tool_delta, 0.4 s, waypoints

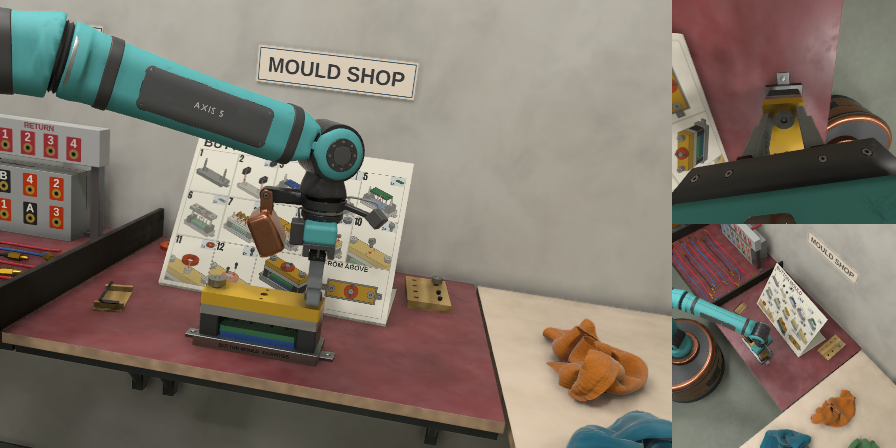R 4 337 892, 0 100 0, 1 0 -100, 35. Base. Camera 444, 3 24 97, 99 -11 0

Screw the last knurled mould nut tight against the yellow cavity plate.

R500500500499500478500 B500500500
